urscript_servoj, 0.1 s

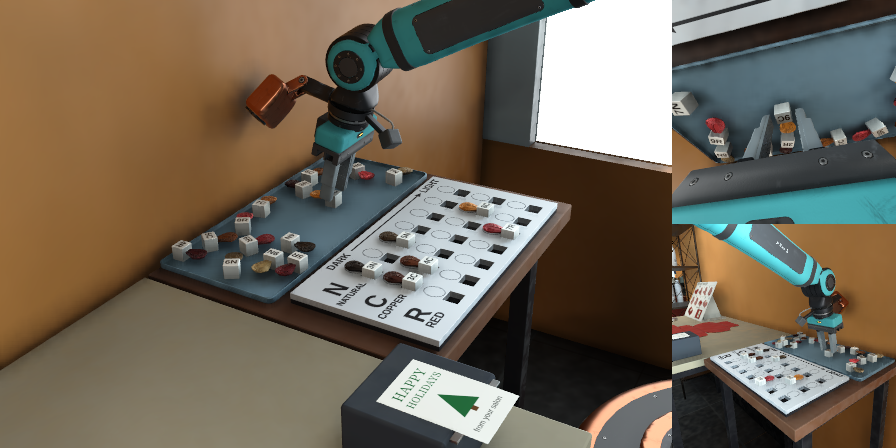R joints 14 3 113 -1 50 5, 685 -158 36, 23 -8 -97, 31 95 0, 33. Base. Camera 408 996 589, 21 -86 -46, -98 -22 -3
servoj([0.2423, 0.0470, 1.9712, -0.0232, 0.8770, 0.0842])
rq_move(179)
set_base([0.000, 0.000, 0.0000])

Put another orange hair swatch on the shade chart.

servoj([0.2427, 0.0509, 1.9796, -0.0231, 0.8644, 0.0840])
set_base([0.000, 0.000, 0.0001])
